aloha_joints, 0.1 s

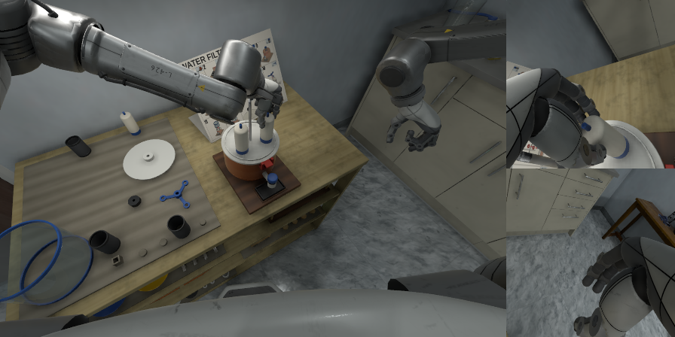R joints 90 79 -108 99 -94 96 -24, 490 -465 205, -1 0 -100, -51 -86 0, 42, tips 14 22 134, 26 79 135, 7 80 135, -11 44 71. L joints 96 35 -99 114 49 -52 83, 590 -94 232, -1 1 -100, -80 59 1, 33, tips 15 -26 134, 26 -76 135, 7 -75 135, -11 -44 63. Torso joints 781. Base. Head -6 55. Camera 128 -8 668, 56 -6 -83, -10 -100 0
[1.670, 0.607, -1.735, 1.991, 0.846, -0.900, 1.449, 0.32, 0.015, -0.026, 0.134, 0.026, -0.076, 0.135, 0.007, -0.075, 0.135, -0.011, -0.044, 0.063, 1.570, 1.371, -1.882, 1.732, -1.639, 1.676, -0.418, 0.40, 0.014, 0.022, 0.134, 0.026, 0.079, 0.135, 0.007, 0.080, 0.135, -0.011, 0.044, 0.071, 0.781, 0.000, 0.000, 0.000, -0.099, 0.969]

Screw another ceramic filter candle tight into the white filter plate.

[1.716, 0.641, -1.792, 1.952, 0.969, -0.627, 1.108, 0.33, 0.015, -0.026, 0.134, 0.026, -0.077, 0.135, 0.007, -0.076, 0.135, -0.011, -0.044, 0.065, 1.574, 1.375, -1.882, 1.734, -1.639, 1.679, -0.421, 0.41, 0.014, 0.021, 0.134, 0.026, 0.079, 0.135, 0.006, 0.080, 0.135, -0.011, 0.044, 0.071, 0.778, 0.000, 0.000, 0.001, -0.100, 0.967]
